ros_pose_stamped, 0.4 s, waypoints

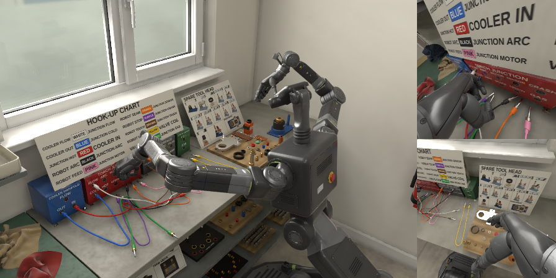R 396 -281 332, -27 55 -79, 94 -3 -34, 96, tips 15 -12 123, 21 106 124, 4 106 125, -13 107 122, -28 104 102. L 644 409 98, 18 -14 -98, -60 -80 0, 8, tips 18 -31 107, 18 -64 107, 6 -43 74, -10 -40 66, -21 -39 60. Base. Camera -429 1182 974, 56 -69 -47, -77 -64 2
right_pose: {position: {x: 0.3957, y: -0.2807, z: 0.3316}, orientation: {x: -0.712, y: -0.623, z: -0.084, w: 0.314}}
right_gripper: {position: 0.0960}
right_thumb: {thumb_x: 0.0150, thumb_y: -0.0120, thumb_z: 0.1231}
right_index: {index_x: 0.0211, index_y: 0.1056, index_z: 0.1242}
right_middle: {middle_x: 0.0040, middle_y: 0.1063, middle_z: 0.1253}
right_ring: {ring_x: -0.0125, ring_y: 0.1067, ring_z: 0.1216}
right_little: {little_x: -0.0281, little_y: 0.1044, little_z: 0.1022}
left_pose: {position: {x: 0.6441, y: 0.4088, z: 0.0984}, orientation: {x: 0.943, y: -0.314, z: 0.105, w: 0.037}}
left_gripper: {position: 0.0082}
left_thumb: {thumb_x: 0.0178, thumb_y: -0.0306, thumb_z: 0.1066}
left_index: {index_x: 0.0181, index_y: -0.0641, index_z: 0.1075}
left_middle: {middle_x: 0.0060, middle_y: -0.0435, middle_z: 0.0741}
left_ring: {ring_x: -0.0098, ring_y: -0.0402, ring_z: 0.0663}
left_little: {little_x: -0.0213, little_y: -0.0394, little_z: 0.0597}
base: {forward: 0.0000, left: 0.0000, turn_left: 0.000}

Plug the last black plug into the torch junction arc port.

right_pose: {position: {x: 0.3958, y: -0.2807, z: 0.3315}, orientation: {x: -0.712, y: -0.622, z: -0.084, w: 0.314}}
right_thumb: {thumb_x: 0.0149, thumb_y: -0.0120, thumb_z: 0.1231}
left_pose: {position: {x: 0.6661, y: 0.4008, z: -0.0048}, orientation: {x: 0.944, y: -0.310, z: 0.107, w: 0.034}}
left_index: {index_x: 0.0181, index_y: -0.0639, index_z: 0.1075}
left_middle: {middle_x: 0.0057, middle_y: -0.0440, middle_z: 0.0739}
left_little: {little_x: -0.0211, little_y: -0.0394, little_z: 0.0598}
base: {forward: 0.0001, left: 0.0000, turn_left: 0.000}
